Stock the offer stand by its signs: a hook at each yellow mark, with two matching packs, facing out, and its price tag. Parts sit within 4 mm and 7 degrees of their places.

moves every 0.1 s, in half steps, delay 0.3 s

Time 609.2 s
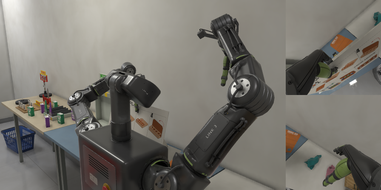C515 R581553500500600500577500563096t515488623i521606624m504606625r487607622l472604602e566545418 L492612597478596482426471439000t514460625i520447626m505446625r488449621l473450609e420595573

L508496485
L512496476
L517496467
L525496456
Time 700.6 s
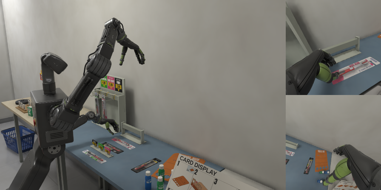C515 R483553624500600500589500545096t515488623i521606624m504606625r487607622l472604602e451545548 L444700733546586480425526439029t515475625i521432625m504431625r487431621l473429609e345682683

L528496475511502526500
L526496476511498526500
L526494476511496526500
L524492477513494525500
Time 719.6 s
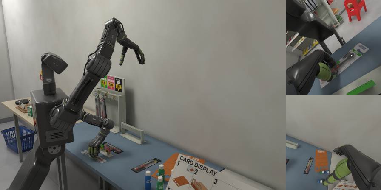C515 R483553624500600500589500545096t515488623i521606624m504606625r487607622l472604602e451545547 L417710663500600499577501563015t516468624i521437625m504438625r487441622l473440610e377655714

L480474497471474514500i500502500m500500501
L479474499468470516500t499497500
L481474503466468517500
L484476504466466517500
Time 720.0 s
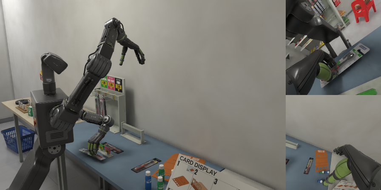C515 R483553624500600500589500545096t515488623i521606624m504606625r487607622l472604602e451545547 L415705662495599488571513570016t515469624i521437625m504438625r487441622l473440610e373654716

L487476505466466517500t500497499
L488472511463462519500i500501499m500501499
L491468518461456520500
L494468523459454521500
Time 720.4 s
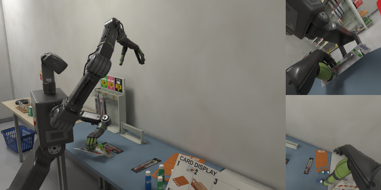C515 R482553624500600500589500545096t515488623i521606624m504606625r487607622l472604602e451545547 L411700661489592461549539578017t515469625i521437626m504438626r487441622l473440610e363654718

L496468527460454518500
L499470534460452518500
L502470539463452519500
L505472545463452519500
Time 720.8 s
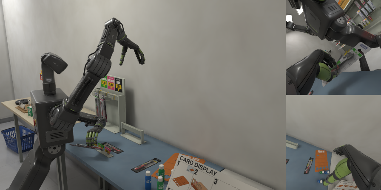C515 R482553624500600500589500545096t515488623i521606624m504606625r487607622l472604602e451545547 L410693664493574434516567573017t515469624i521437625m504438625r487442622l473440610e351653719

L505474549463452516500
L504478556464452514500
L505480563467452514500
L505482567467454514500
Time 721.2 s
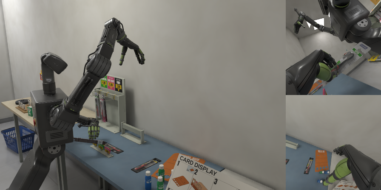C515 R482553624500600500589500545096t515488623i521606624m504606625r487607622l472604602e451545547 L411686673512553416482585550017t515469624i521437625m504438625r487442622l473440610e339650719

L504484570468452512500
L499488574470452511500
L496492581470452511500
L493494584470452511500
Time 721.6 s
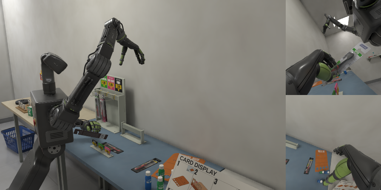C515 R482553624500600500589500545096t515488623i521606624m504606625r487607622l472604602e451545547 L413681687539533414460590517017t515469624i521437625m504438625r487442622l473440610e329647718

L491496588471452510500
L487498590471452510500
L482500592472450507500e479482497
L476502595472450507500
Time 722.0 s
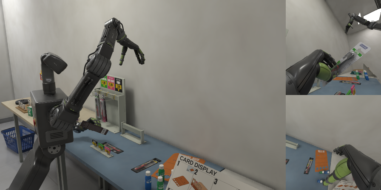C515 R482553624500600500589500545096t515488623i521606624m504606625r487607622l472604602e451545547 L414679706566520428452586480017t515469624i521437625m504438625r487442622l473440610e322643717

L470506596474450506500
L464506597473450505500
L459508597475450504500
L454508599474448502500
